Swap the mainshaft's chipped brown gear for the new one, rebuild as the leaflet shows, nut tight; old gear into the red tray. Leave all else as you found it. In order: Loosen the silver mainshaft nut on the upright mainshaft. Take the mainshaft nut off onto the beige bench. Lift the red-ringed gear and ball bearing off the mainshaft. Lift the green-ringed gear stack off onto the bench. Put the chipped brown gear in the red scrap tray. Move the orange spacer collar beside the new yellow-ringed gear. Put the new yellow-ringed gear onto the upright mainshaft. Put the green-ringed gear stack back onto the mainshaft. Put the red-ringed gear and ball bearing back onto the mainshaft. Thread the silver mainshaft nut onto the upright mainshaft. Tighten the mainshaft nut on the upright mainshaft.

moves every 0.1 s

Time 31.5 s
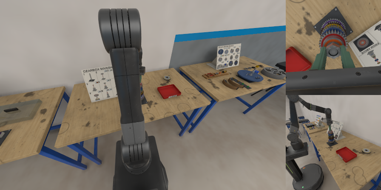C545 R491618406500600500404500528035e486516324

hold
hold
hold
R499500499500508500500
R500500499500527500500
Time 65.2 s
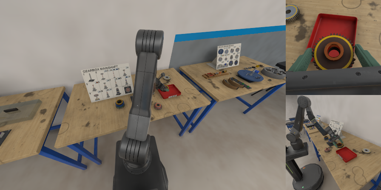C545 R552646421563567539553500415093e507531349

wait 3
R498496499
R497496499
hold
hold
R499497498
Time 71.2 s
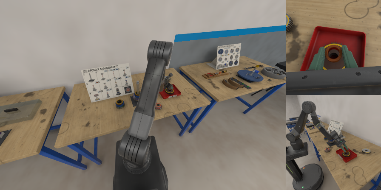C545 R572654434563567539553500415036e519543359

R497485510501498499500
R495491524501496500500
R493494539500494500500
R491497548500494500500
R490499552500494499500
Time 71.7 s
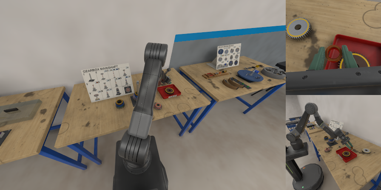C545 R569651452559567545560500420036e516546363

R489501553500494499500
R490501552501495500500
R490500551501496500500
R491500547501496499500
R493500536500497499500
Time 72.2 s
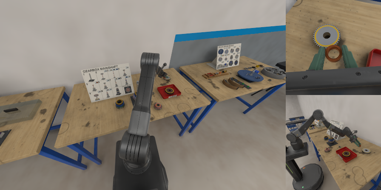C545 R564653479555567550567500426036e510562376

R495499523500498500500
R497498511
hold
hold
hold
R505499504
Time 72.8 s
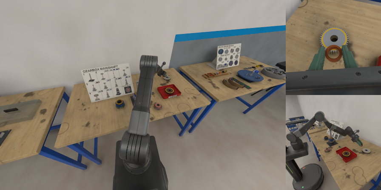C545 R564652484555567550568500427036e509567379

R512500509
R520505516
R524509521
R523514519
R517516514
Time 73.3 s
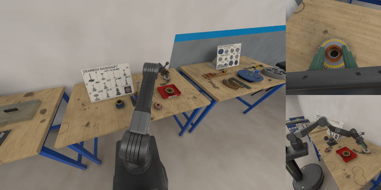C545 R575658493554567550568500426036e513580384

R509515507
R502512502
R499508500
R499505499501500500540
R500502499500500500540
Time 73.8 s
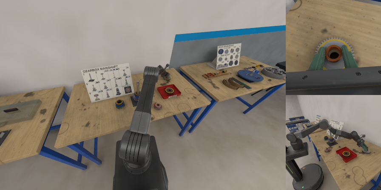C545 R576664494555567551568500427036e515588386

R500500498500500500540
R499499499500500500540
R499499498500500500540
R499499499500500500540
R499499499500500500534
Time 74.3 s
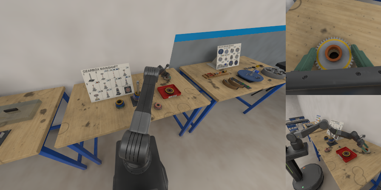C545 R576664494554567550568500427076e515588386

hold
hold
hold
hold
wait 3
R500503498
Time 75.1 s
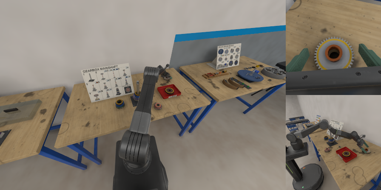C545 R576664494554567550568500427110e515588386

R500507498
R500510499
R499508499
R499504499
hold
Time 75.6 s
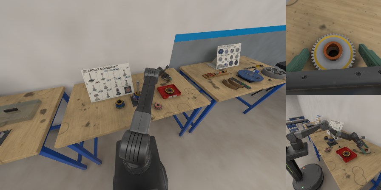C545 R576668494554567550568500426110e515591387

hold
R499499499500500499460
R499499499500500499460
R499499498500500500460
hold
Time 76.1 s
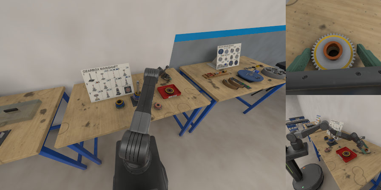C545 R576668494555567550568500426093e515591387

R499498499501500500460
R499498499501500500490
R499498499500500500490
R499498499500500500490
hold
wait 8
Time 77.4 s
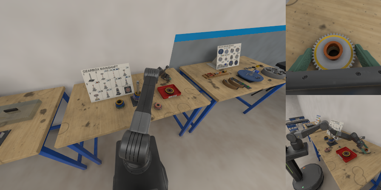C545 R576668494555567550568500426093e515591387

R499488499
R499478499
R499465499
R498460497
R498465497
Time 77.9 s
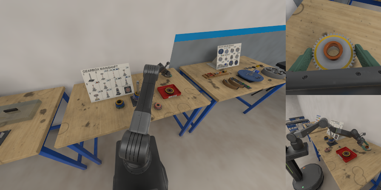C545 R576656494555567550568500427093e514584385

R496473496501501500500
R489477488501503500500
R480474479501504499500
R471471470500504499500
R467471465500504500500
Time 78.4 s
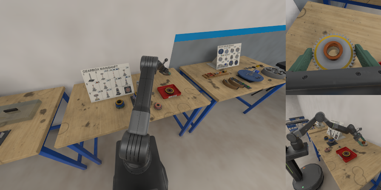C545 R567644484557567547563500423093e510568379

R466472463500505500500
R465473462500505500500
R465474462500504499500
R464475462501504499500
R464476462501504500500
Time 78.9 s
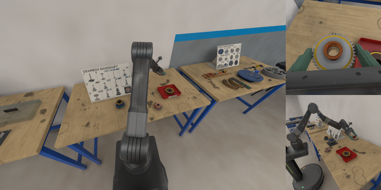C545 R549632465561567543557500418093e500546366

R464476462500504500500
R464477461500503500500
R463478461500503499500
R463479461500504499500
R463480461500504500500
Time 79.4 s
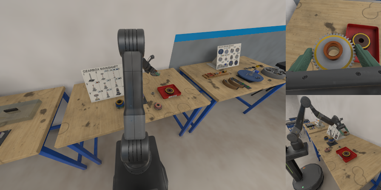C545 R530621445563567539552500414093e489530350

R463480461500504500500
R463481460500503499500
R463483460500503499500
R463484460500503500500
R462485460500503500500
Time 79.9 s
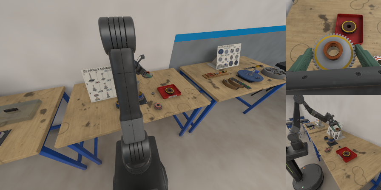C545 R510613425565567535547500412093e481520333

R462487460500503499500
R463490461500503499500
R466492463500503500500
R474495471
R483496480
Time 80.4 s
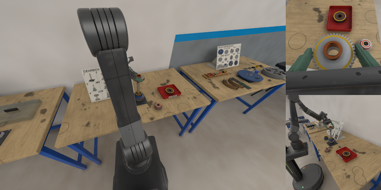C545 R493609408567567533543501410093e476515320

R492498490
R497498496
hold
hold
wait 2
R501498499
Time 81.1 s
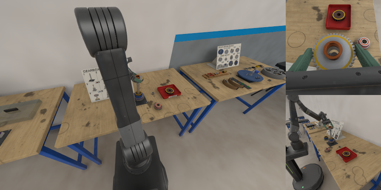C545 R492609407567567532543500410093e475515319

hold
R501498498
hold
hold
hold
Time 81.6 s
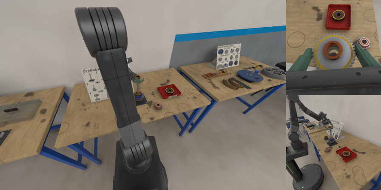C545 R492610406567567532543500410093e475515319

R499501500
R499506500500501499500
R500510500
R500512499
R500512498
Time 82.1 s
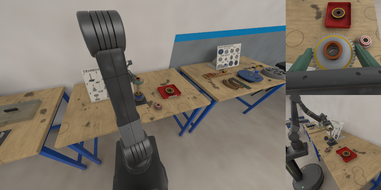C545 R492615407567567531543500409093e474517322

R500513498
R500514498
R500517499
R500521499
R500525499
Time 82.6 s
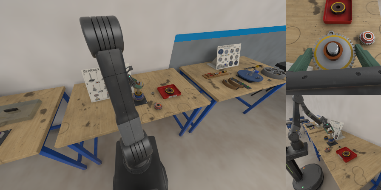C545 R492626407568567531542500409093e471520329

R500528499
R500529499
R500528499
R500526499
R500521499
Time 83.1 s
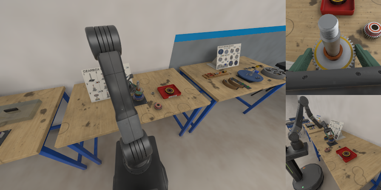C545 R492642407568567531542500409093e467527340

R500514499
R500507499
R500506499501500500517
hold
hold
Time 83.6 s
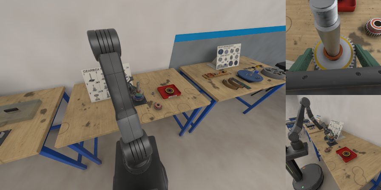C545 R492646407568567532542500409103e465530344

hold
R501500499
hold
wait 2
R494493495
R487486492
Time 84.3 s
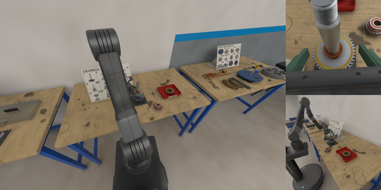C545 R490645406568566532543500410110e465529343

R483481490
R481483490
R476490488500499500500
R469499485
R462506482
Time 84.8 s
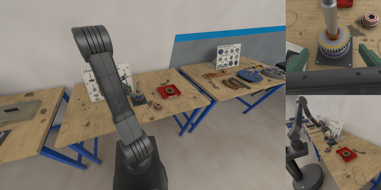C545 R477640400567566533544500410110e460526335

R457511480500499500497
R455514479
R456515478
R456516479
R456516479499499501500
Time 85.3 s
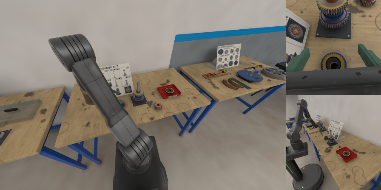C545 R453648389567566534545500411107e443531331

R457515479
R459513480500499500500
R468510485
R479507490
R491503495
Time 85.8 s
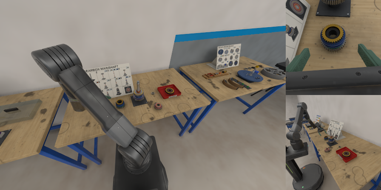C545 R435654382567566534546500411107e430538326

hold
hold
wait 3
R502499500
hold
hold
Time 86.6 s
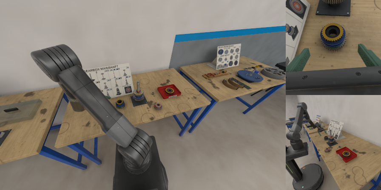C545 R435654382566566534546500411107e430538326

hold
R508506503
R515513507
R522520511
R525523512
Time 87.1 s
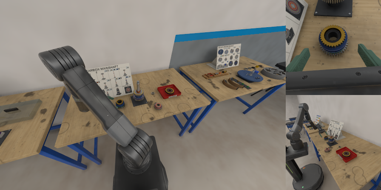C545 R442660385567566534546500411107e430540331

R524522511
R520519510
R517516508
R514513506
R508506503500500501500
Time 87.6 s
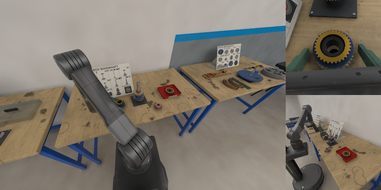C545 R451670390567566534546500411107e430547340

hold
R501499499
R501500499500500500460
R501500499500500500460
R501499499500500500460
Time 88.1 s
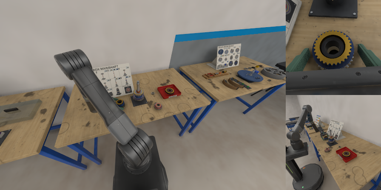C545 R451670390566567534546500411094e431547341

R501499499500500500460
R501499499500500500460
R501499500500500500490
R501499500500500500490
R501499500500500500490
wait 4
R501497500
R501493500
R501487499
R501479498
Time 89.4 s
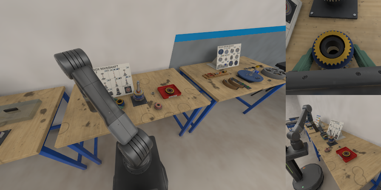C545 R452668390566567533546500411082e432545340

R500470498
R499462499
R500458499
R501457499
R505456501
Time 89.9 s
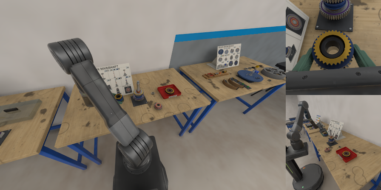C545 R451651390566567534546500411082e440534331

R508455502
R512456504
R514457505
R518458507501501500500
R522460508
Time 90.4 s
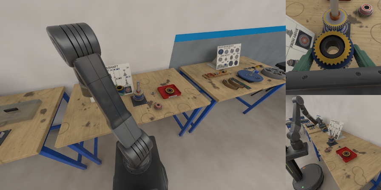C545 R458629392566567533545500411082e454522322

R525463510500501499500
R528466511
R531469512
R533473512501501499500
R535477513
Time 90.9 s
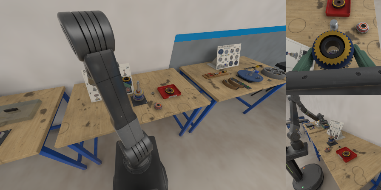C545 R473614399567567532544499410082e467516318

R536482514
R536488514501501500500
R532494513
R524498510
R515500506
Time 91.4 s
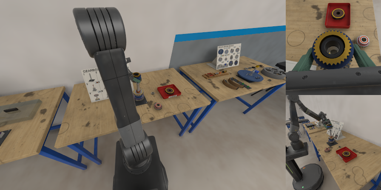C545 R491610406567568531543500410082e475515319

R506499501
hold
R499496499
hold
R499497499
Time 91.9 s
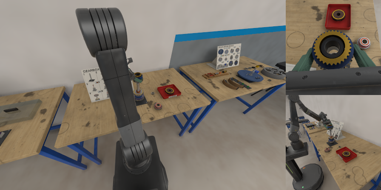C545 R493611407567567532543500410082e475515320

R499500499
R498504499501500499500
R499508499
R499510498
R500510498500500499500
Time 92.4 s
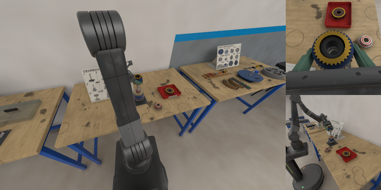C545 R492616407567567532543500410082e474517323

R500510498
R500511498
R500512498
R499517499
R499521499
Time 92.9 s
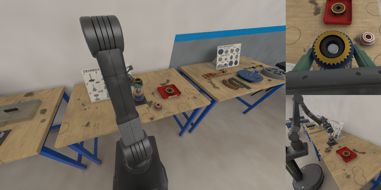C545 R492625407568566532543500410082e471519328

R499523499
R500523499
R499517499
R499511499
R500506499
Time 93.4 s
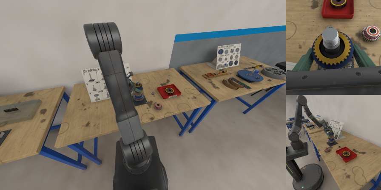C545 R492637407568567532543500410082e468524336

R500503499
R499502499
R500504499500500500524
hold
hold
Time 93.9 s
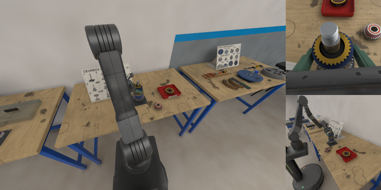C545 R492639407567567532543500410082e468526339

hold
R501500499500500500500
hold
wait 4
R500499498
hold
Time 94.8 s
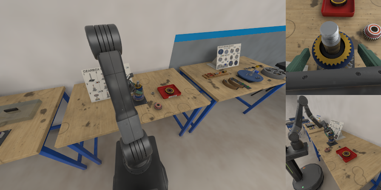C545 R492639407567567532543500410106e468526339

hold
hold
R493493496
R486486492
R483482490
R484482489499499501500
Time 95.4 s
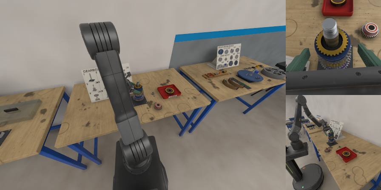C545 R488634405567567532543500410106e466523334

R487483486497496505500
R493483480496494509500
R501484473494492511500
R507486469492490512496
R513491469492490513500
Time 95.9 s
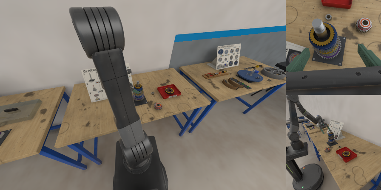C545 R485626394552579533554500416106e475514315

R518496471491490513494
R523502476491491512500
R527508481490491511497
R531516486490490511500
R535521491489490510500
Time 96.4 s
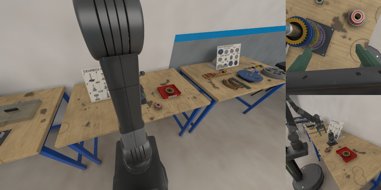C545 R497629382527593526568500427097e486510303

R539526496489490509500
R540529500490491509497
R540531501490492508500
R540531502490492507500
R540530501491492506500
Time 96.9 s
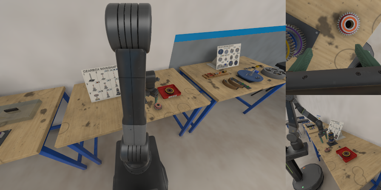C545 R518644381508599510579500439094e494514321

R539527499491492505500
R531520496493494504500
R521512495496496502500
R510504495498498501500
hold
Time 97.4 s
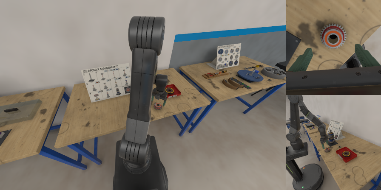C545 R532654380500600500585500447094e504520333

R500499499
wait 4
R498499500
hold
hold
hold
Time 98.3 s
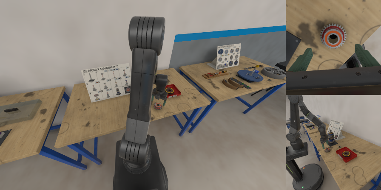C545 R532654380500600500584500446094e504520333

R502509502
R504519505
R505528506
R503531504
R502527502
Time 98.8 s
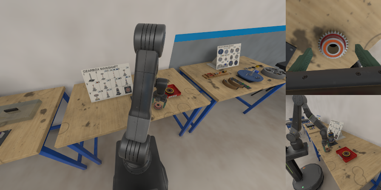C545 R534665382500600500584500447094e507526343

R500520500
R500511499
hold
hold
R499499499500500499460
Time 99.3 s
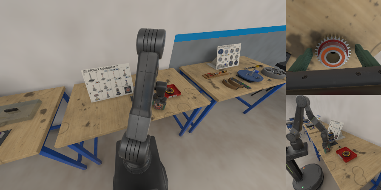C545 R534670382500600500584500446094e508530348

R499499499500500499460
R499499499500500500460
hold
R500499499500500500460
R500499499500500500490
R500499499500500500490
R500499499500500500490
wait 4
